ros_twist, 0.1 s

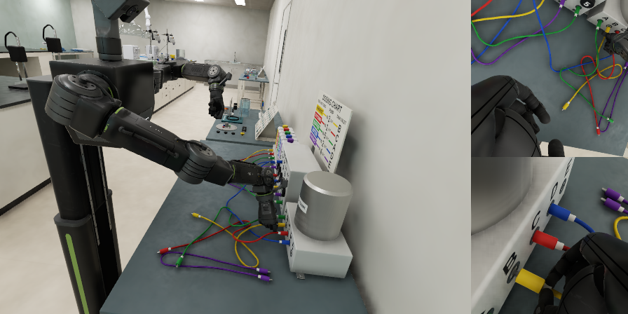R 617 -11 35, 39 34 -85, -2 -93 -37, 0, tips 15 31 91, 16 44 92, 6 38 52, -9 36 47, -18 35 43. L 326 247 366, -26 -91 -32, -43 -18 88, 11, tips 14 -23 91, 14 -56 92, 6 -37 62, -9 -33 55, -18 -33 50. Base. Camera 457 -748 628, -2 91 -41, 99 6 9

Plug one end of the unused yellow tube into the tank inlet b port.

right_twist: {linear: {x: 0.000, y: 0.000, z: 0.000}, angular: {x: 0.00, y: 0.00, z: 0.00}}
right_gripper: {position: 0.000}
right_thumb: {thumb_x: 0.000, thumb_y: 0.000, thumb_z: 0.000}
right_index: {index_x: 0.000, index_y: 0.000, index_z: 0.000}
right_middle: {middle_x: 0.000, middle_y: 0.000, middle_z: 0.000}
right_ring: {ring_x: 0.000, ring_y: 0.000, ring_z: 0.000}
right_little: {little_x: 0.000, little_y: 0.000, little_z: 0.000}
left_twist: {linear: {x: 0.000, y: 0.000, z: 0.000}, angular: {x: 0.00, y: 0.00, z: 0.00}}
left_gripper: {position: 0.012}
left_thumb: {thumb_x: 0.000, thumb_y: 0.000, thumb_z: 0.000}
left_index: {index_x: 0.000, index_y: 0.000, index_z: 0.000}
left_middle: {middle_x: 0.000, middle_y: 0.000, middle_z: 0.000}
left_ring: {ring_x: 0.000, ring_y: 0.000, ring_z: 0.000}
left_little: {little_x: 0.000, little_y: 0.000, little_z: 0.000}
cmd_vel: {linear: {x: 0.000, y: 0.000}, angular: {z: 0.00}}
